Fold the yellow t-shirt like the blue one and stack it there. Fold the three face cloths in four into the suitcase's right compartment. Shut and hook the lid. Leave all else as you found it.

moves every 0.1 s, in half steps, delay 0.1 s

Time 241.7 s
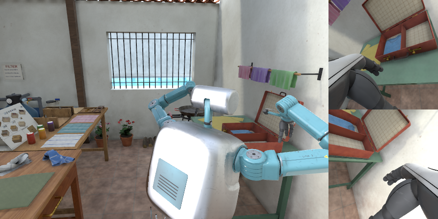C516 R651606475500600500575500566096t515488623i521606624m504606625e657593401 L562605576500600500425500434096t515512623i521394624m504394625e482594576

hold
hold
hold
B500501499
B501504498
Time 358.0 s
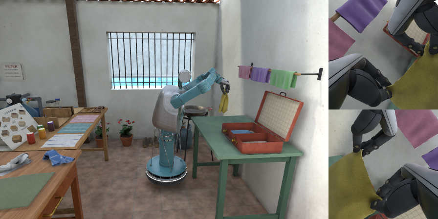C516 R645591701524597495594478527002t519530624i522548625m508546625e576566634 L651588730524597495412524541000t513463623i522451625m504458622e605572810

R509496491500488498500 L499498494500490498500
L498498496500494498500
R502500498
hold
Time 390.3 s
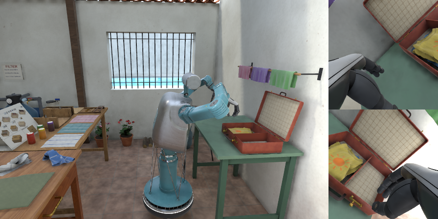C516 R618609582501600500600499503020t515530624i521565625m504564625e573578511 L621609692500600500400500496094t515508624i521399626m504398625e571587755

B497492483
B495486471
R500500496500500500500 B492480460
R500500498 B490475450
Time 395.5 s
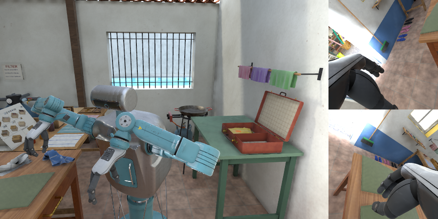C516 R356609443500600499450499414020t515530624i521565625m504564625e321578517 L447609381500600500550500586094t515508624i521399626m504398625e529587391

hold
hold
hold
hold
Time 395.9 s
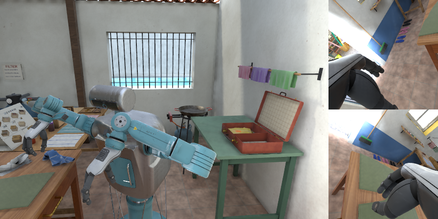C516 R354609444500600499448499414020t515530624i521565625m504564625e320578519 L445609381500600500552500586094t515508624i521399626m504398625e525587389

hold
L500494500498514502500
L502488500497528506500
L502486500497534506500
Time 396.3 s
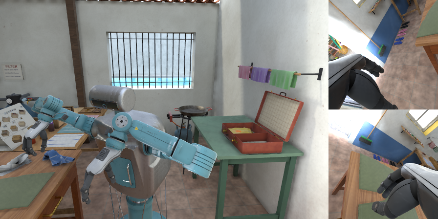C516 R354609444500600499448499414020t515530624i521565625m504564625e320578519 L444608381498600499557502582094t515508624i521399626m504398625e526588389

L502486500497534506500
L500486500497534506500
L502486500499534506500
L502486500499532506500
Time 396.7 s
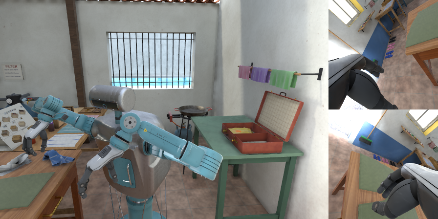C516 R354609444500600499448499414020t515530624i521565625m504564625e320578519 L445605381493600498576506565094t515508624i521399626m504398625e531591391

L502486500497532506500
L500486500497534506500
L502486500497534506500
L502486500499534506500
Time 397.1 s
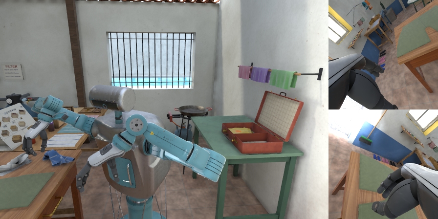C516 R354609444500600499448499414020t515530624i521565625m504564625e320578519 L445602380488599498589511544094t515508624i521399626m504398625e534594392

L500486500499534508500
L500486500497534506500
L502486500497532506500
L502488500497532506500e498500498
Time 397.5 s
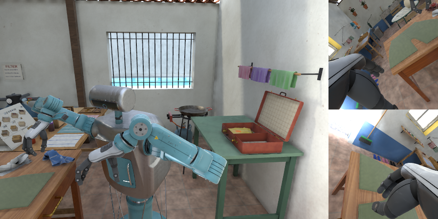C516 R354609444500600499448499414020t515530624i521565625m504564625e320578519 L445599381483599500596517521094t515508624i521399626m504398625e535596393

L500488498497534506500e496500497
L500486498497534506500e493500495
L500486500499534506500
L502486500499534506500
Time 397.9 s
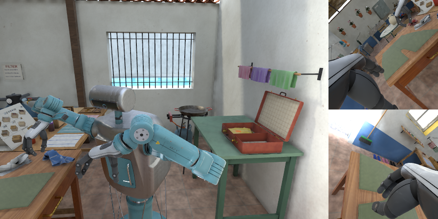C516 R354609444500600499448499414020t515530624i521565625m504564625e320578519 L445596380478598503598522496094t515508624i521399626m504398625e534596392

L502488500497532506500
L500492500499520504500
hold
hold
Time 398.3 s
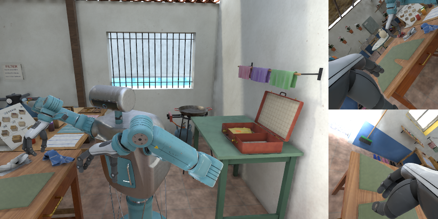C516 R354609444500600499448499414020t515530624i521565625m504564625e320578519 L445594381475597506594525478094t515508624i521399626m504398625e531597390

hold
L502496498503504512500
L504488498507510525500
L506484497510512531500
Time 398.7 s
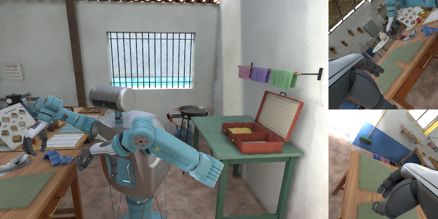C516 R354609444500600499448499414020t515530624i521565625m504564625e320578519 L445593381470595508592531477094t515508624i521399626m504398625e532597390

L506484497510514533500
L504484498510514533500
L504486498510512533500
L504486498510512531500
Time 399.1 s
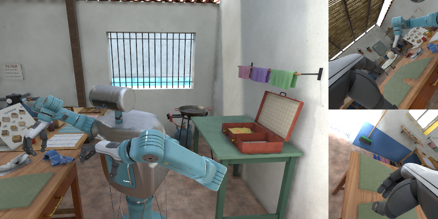C516 R354609444500600499448499414020t515530624i521565625m504564625e320578519 L445589380450585519580553471094t515508624i521399626m504398625e536602392

L504488498510512529500
L502492498506508519500
hold
hold
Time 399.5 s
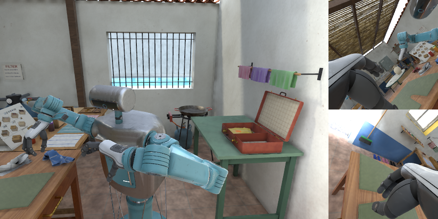C516 R354609444500600499448499414020t515530624i521565625m504564625e320578519 L445587380438573527567568470094t515508624i521399626m504398625e537606393

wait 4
L498500502
hold
hold
hold
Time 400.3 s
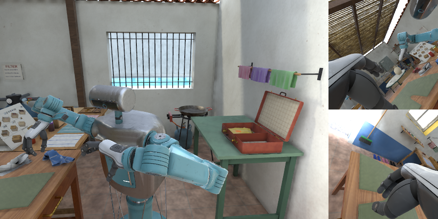C516 R354609444500600499448499414020t515530624i521565625m504564625e320578519 L445587381438574527567568470094t515508624i521399626m504398625e537606393

L500506502503488494500
L500510504504476485500
L503512506506470483500
L502512504506468483500
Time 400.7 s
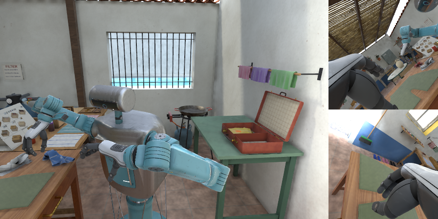C516 R354609444500600499448499414020t515530624i521565625m504564625e320578519 L445588381440577522574563479094t515508624i521399626m504398625e540605395

L500512504506468483500
L501510506506468481500
L501512506506470481500
L500512504506470483500
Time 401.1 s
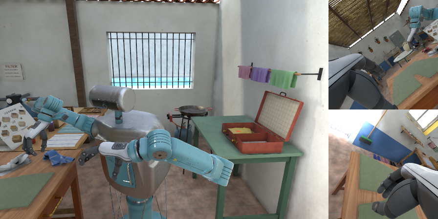C516 R354609444500600499448499414020t515530624i521565625m504564625e320578519 L445591382447584512585553501094t515508624i521399626m504398625e544603399

L500512504506470483500
L500512504504468483500
L499512504504468483500
L499512504506468483500e497484494
